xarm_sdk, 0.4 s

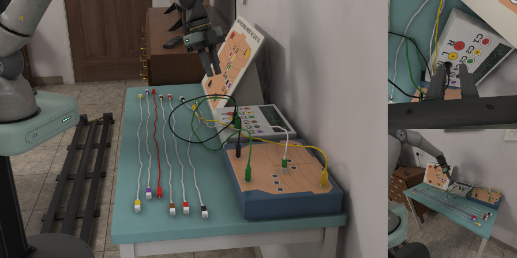R 580 278 185, 35 -11 -93, 46 89 7, 19. Base. Camera 1130 -918 567, -42 82 -39, 89 45 -3
arm.set_servo_cartesian([579.9, 278.2, 184.9, 175.7, 20.9, 151.2])
arm.set_gripper_position(146)
base.move(0.0, 0.0, 0.0)

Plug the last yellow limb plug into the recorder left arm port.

arm.set_servo_cartesian([493.1, 354.7, 172.2, 175.3, -5.1, 144.4])
base.move(-0.1, 0.2, 0.0)
